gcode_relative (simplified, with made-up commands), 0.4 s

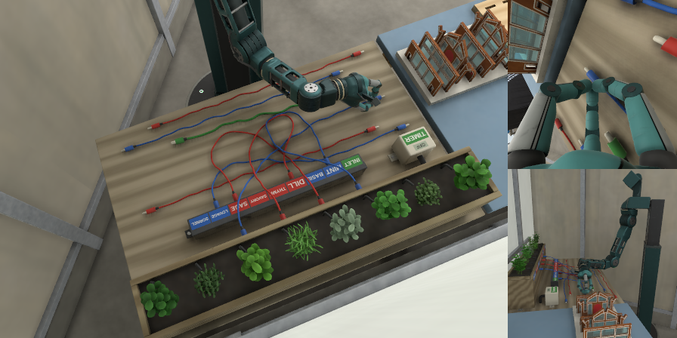R 281 478 35, -27 66 -70, 26 -65 -72, 0, tips 0 -9 149, 7 4 149, -7 4 149. Base. Camera 938 197 1057, -36 -6 -93, -6 100 -4

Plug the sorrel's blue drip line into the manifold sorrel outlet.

G91 G1 X-1.3 Y3.6 Z-6.4 A0.0 B0.1 C-0.5 S12.1
M100 (thumb) 0.0 -2.9 1.0
M100 (index) 1.4 1.2 1.7
M100 (middle) -3.1 1.0 1.2
